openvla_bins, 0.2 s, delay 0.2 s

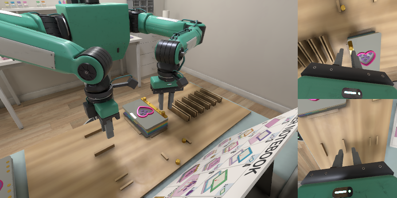R -125 96 480, 1 84 55, 58 44 -68, 27. L 65 26 613, 0 84 55, -98 12 -18, 24. Base. Camera 449, 0 -84 -55

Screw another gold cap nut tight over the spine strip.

165 138 125 127 68 91 62 154 108 150 128 90 105 57 128 128 128
